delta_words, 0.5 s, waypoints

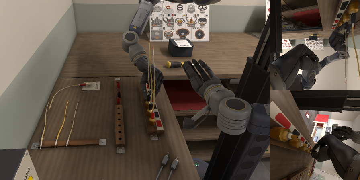R 65 429 602, -18 61 -77, 97 0 -23, 0, tips 14 36 124, 16 57 125, 7 44 67, -9 40 59, -21 40 54. L 178 296 589, -46 -46 76, -39 -66 -64, 0, tips 15 -41 123, 22 -51 126, 4 -50 125, -12 -51 122, -27 -53 109. Base. Camera 493, 2 56 83, 100 -3 0

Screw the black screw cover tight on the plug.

R right 2 near 1 cw 42 open 1t502508497i502492497m500500497r499501498l500501498 L right 0 tipaway 0t500498499i499503499m500501500r500500500l500500500 B500500500
